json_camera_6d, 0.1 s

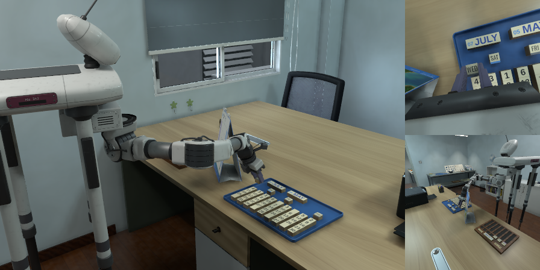R 248 190 1658, 42 73 54, 56 26 -78, 25. Base. Camera 1558, -3 -94 -34
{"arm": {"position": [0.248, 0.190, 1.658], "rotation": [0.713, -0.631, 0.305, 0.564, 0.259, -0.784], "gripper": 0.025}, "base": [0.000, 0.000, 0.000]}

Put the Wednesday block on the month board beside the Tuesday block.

{"arm": {"position": [0.191, 0.177, 1.650], "rotation": [0.737, -0.585, 0.339, 0.566, 0.258, -0.783], "gripper": 0.019}, "base": [0.000, 0.000, 0.000]}
